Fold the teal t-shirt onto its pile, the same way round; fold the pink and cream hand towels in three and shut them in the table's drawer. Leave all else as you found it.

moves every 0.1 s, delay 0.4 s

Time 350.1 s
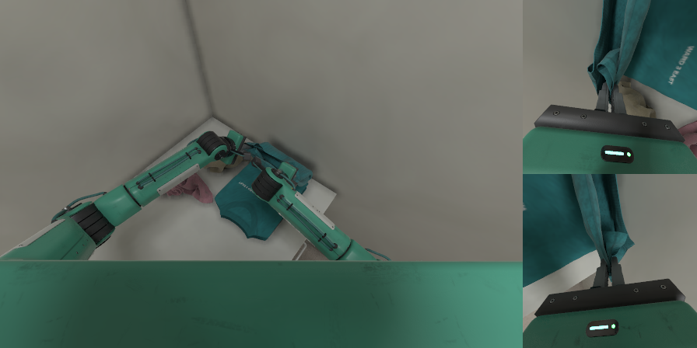C557 R527672357543572554545431556008e572649266 L485672391543572554455569443006e397626296 E500557

R486519479498500501500 L486518479498500502500
R485518479498500502500 L485518479
R485518479498500502500 L486518479498500501500
R487518479498500502500 L486518480498500502500
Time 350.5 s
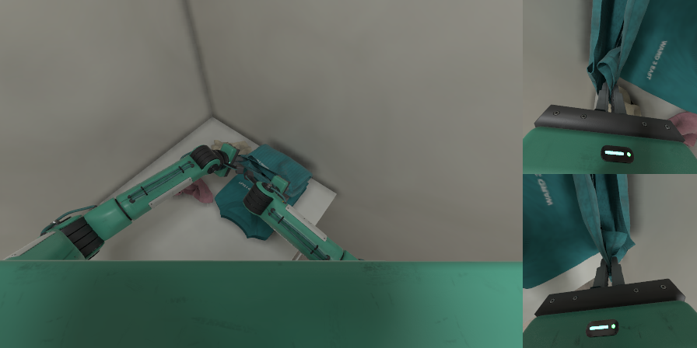C557 R521680349542575552547433558008e569651261 L479680382542574552454567442006e391628288 E500557

R487517481 L487518481498501502500
R488516482498500502500 L488516482498501502500
R489514484498500502500e495501495 L489515483498500502500
R491513485498500502500 L490513486
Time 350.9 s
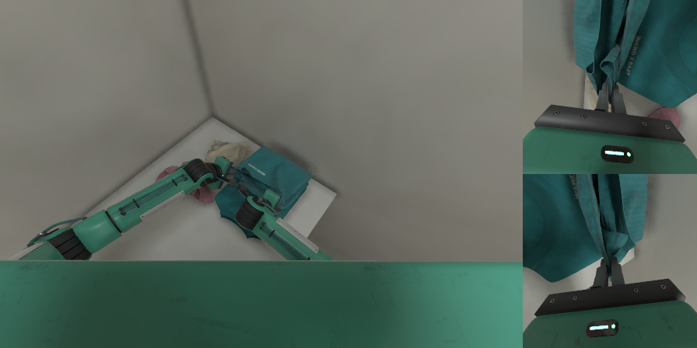C557 R514689341540577550548436560008e565652255 L472689374540577550453564440006e386629282 E500557

R492512487498500502500 L491511488498500502500
R492511488498500502500 L493510488
R492510489498500502500 L494509489498500502500
R494508490498500502500 L494508490
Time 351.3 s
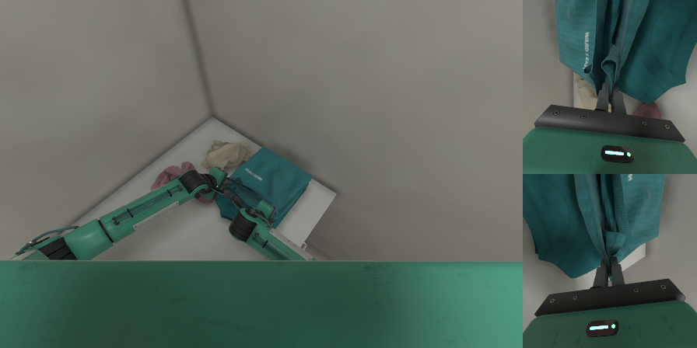C557 R509696334539579548549438561008e562653251 L467696367538579548451561438006e383629277 E500557

R495506491 L494507492498500501500
R498504494499500501500 L497504495499500501500
hold
hold
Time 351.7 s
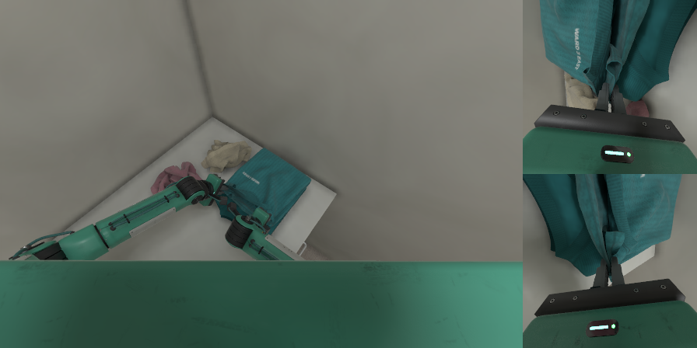C557 R505701329536581546550441563008e560653249 L463701362536581546450559437006e381629274 E500557

L501499499
hold
hold
hold
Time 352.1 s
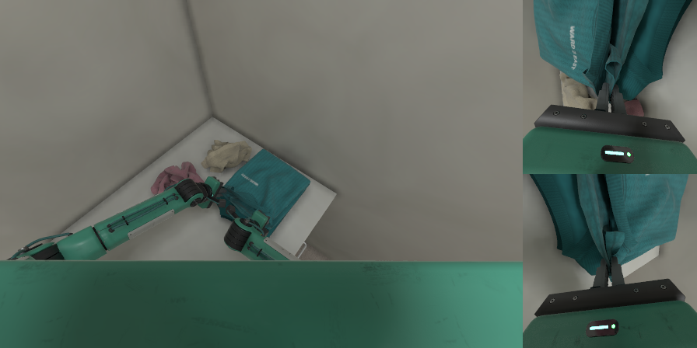C557 R504703328536582545551442564008e559653247 L462703361536582545449558436006e380629273 E500557

R502500499
hold
hold
R501499499
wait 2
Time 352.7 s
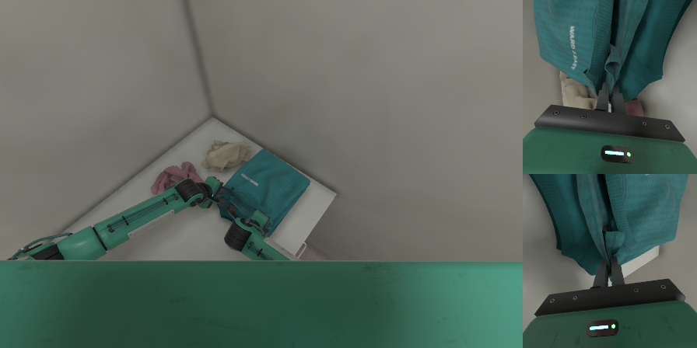C557 R504703328536582545551442564008e560653247 L462703361536582545449558436006e380629273 E500557

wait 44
R501499499499501501500 L501499498499500501500
R500501498496501503500 L500501498496500503500
R498503497493500506500 L499502498493500506500
R498503496491500507500 L498503497491500507500
R498503496491500508500 L498503496491500508500
R498503496491500508500 L498502496491500508500
R498502495491500507510 L498502495491500507510
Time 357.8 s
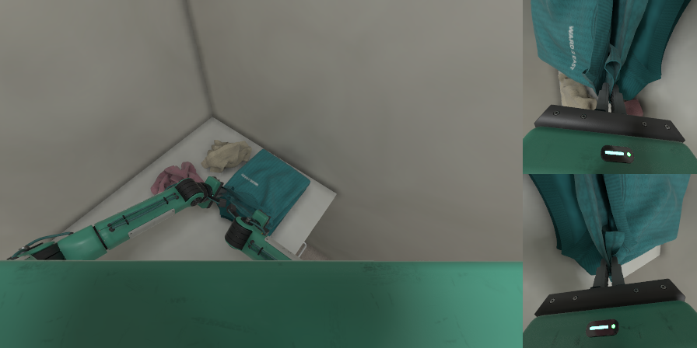C557 R504703328535584543552445565008e559653248 L462703361534584543448555434006e380629274 E500557

R498502495491500507508 L497502496491500507500
R497502495491500507514 L497502495491500508516
R497501495491500507500 L498501495491500507500
R497501495491500507500 L498501494491500507500
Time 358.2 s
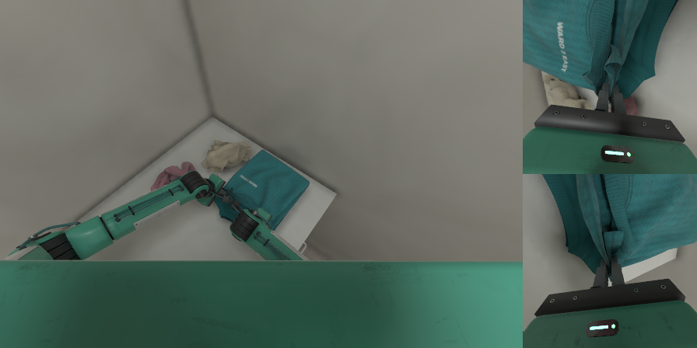C557 R503705326525592531557460572007e559653247 L460705359525592531443540428006e383628280 E500557

R497501494494500506500 L497500494493500505500
R497500493496500503500 L497500493496500503500
R495500491497500502500 L495500491498500502500
R493500490498500502500 L493500490498500502500
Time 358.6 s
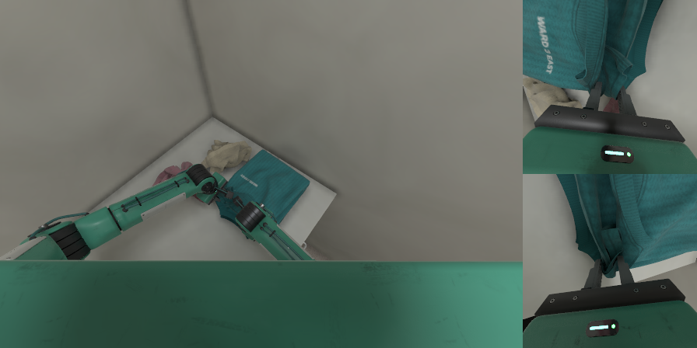C557 R501706324515597519561476576030e558653247 L459706358515597519440524424030e386627285 E500557

R493500489498500502500 L492500489498500502500
R493500488498500502500 L492500488497500502500
R492500487498500502500 L491500487497500502500
R491500487498500502500 L491500486498500502500
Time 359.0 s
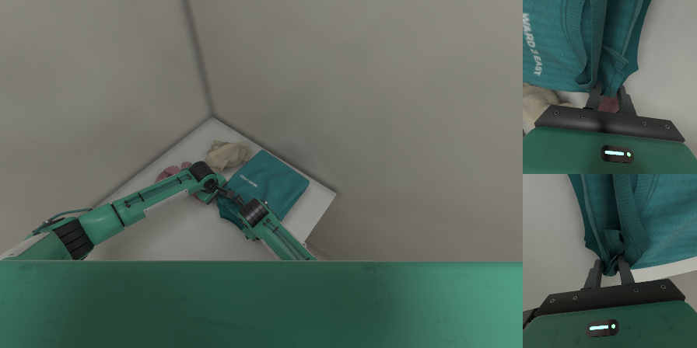C557 R499706322509599511562486577030e557653246 L457706355509599511438514423030e387627287 E500557

R490500486497500502500 L491499485498500502500
R490499485497500502500 L490499486498500502500
R490499486498500502500 L490499487497500502500
R491499487498500501503 L491499486498500502503
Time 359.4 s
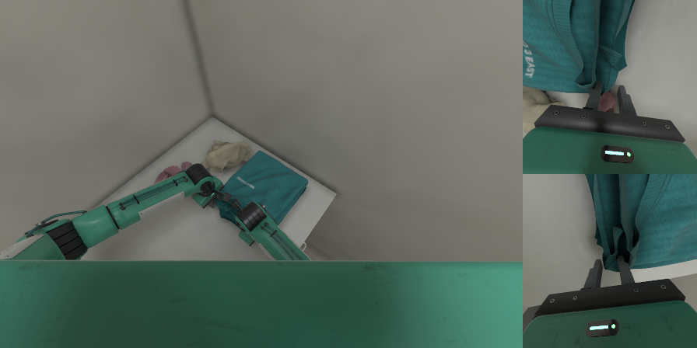C557 R496707317506600508562490578030e555654244 L453707351506600507438510422030e384626285 E500557

R492496488500500500500 L491496487500500501500
R492492488503500499500 L491491487502500499500
R491485487504500497500 L492484488503500497500
R491479486504500497505 L492479487504500497504
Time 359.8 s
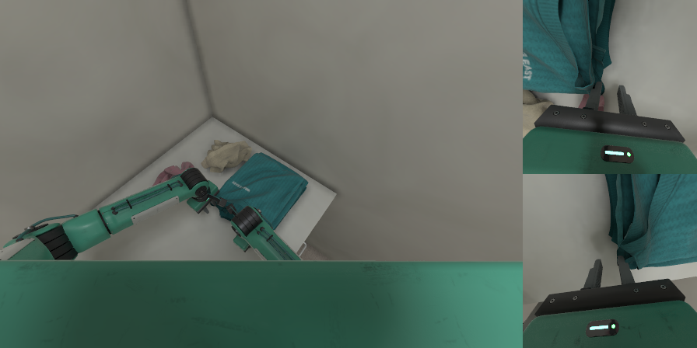C557 R491707312503600504562494578030e553653241 L449707345504600505438506422030e381625283 E500557

R491474487504500497500 L491475486504500497500
R492471487503500497500 L491471486504500497503
R491469486503500497500 L491468487503500497500
R491469487503500497500 L491469487503500498500
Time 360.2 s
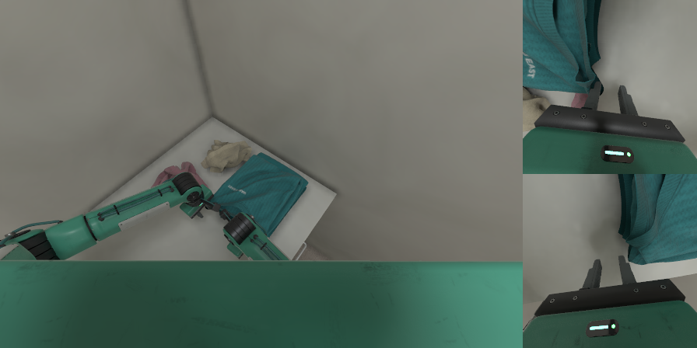C557 R487703306505600507562492578033e551653238 L444703340505600506438508422033e374622278 E500557

R495481492 L495480492502500499500
R500493497501500500503
R502499499
hold
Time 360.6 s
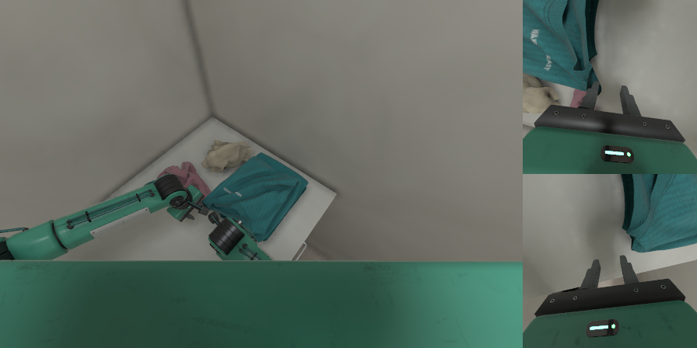C557 R482691301509599512562485577038e548653235 L440691334510599512438515423040e364615272 E500557

L501499499
hold
hold
hold
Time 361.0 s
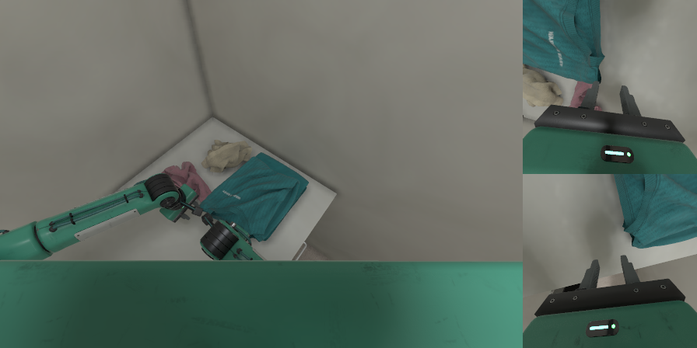C557 R481686299511598514561482577041e547653235 L439686332511598514439517423040e361612270 E500557

hold
hold
hold
hold
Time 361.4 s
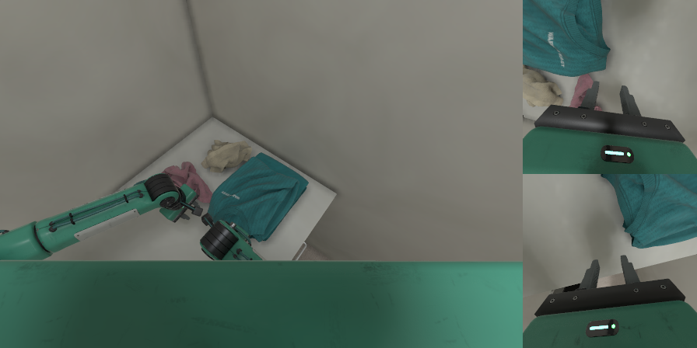C557 R481686299511598514561483577041e547653235 L439686332511598514439517423040e361612270 E500557

L502499499
hold
hold
hold
B503497500
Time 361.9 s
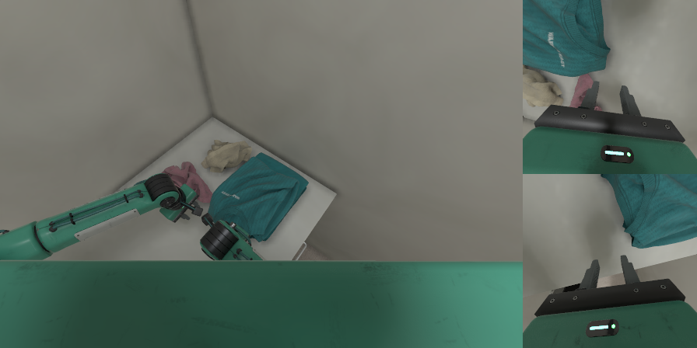C557 R481686299511598514561483577041e547653235 L439686332511599514439517423040e361612270 E500557

B513490500
B526481500
B536473500
B540469500
B538471500
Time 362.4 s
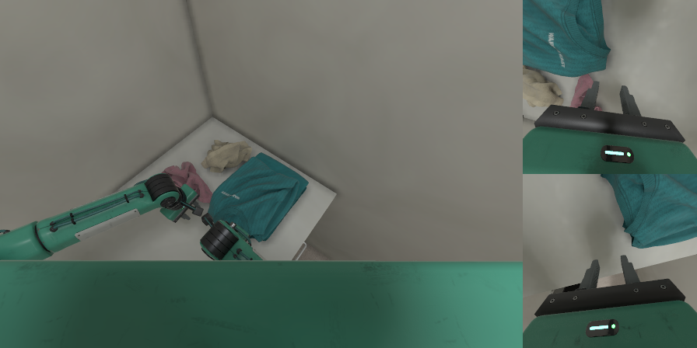C557 R481686299511598514561483577041e547653235 L439686332511598514439517423040e362612270 E500557

B530477500
B518486500
hold
L497498495
